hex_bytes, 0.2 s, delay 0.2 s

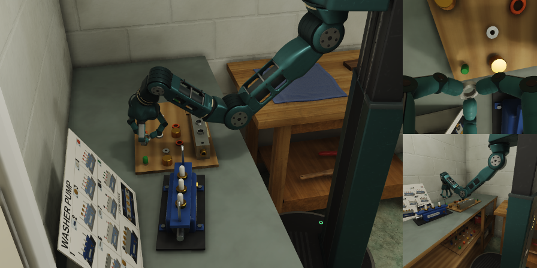R -185 827 1153, 0 100 1, 81 1 -58, 20, tips 0 -18 134, 16 9 136, -15 9 135. Base. Camera 934, -1 57 82, 100 2 0

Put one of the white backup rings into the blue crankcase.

6AA9C978280F7FC6DAF7F8007F280F80D80080D7F380D80D800800800
